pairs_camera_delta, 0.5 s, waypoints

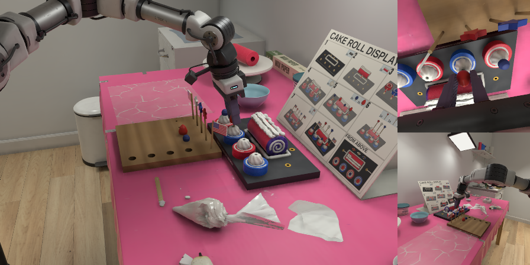R 91 -40 1012, 22 84 50, -26 -44 86, 24. Base. Camera 1280, -1 -89 -46

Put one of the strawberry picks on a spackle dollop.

position x=+0 y=+11 z=+7 grip=-4 | base forward=+0 left=+0 turn_left=+0.0
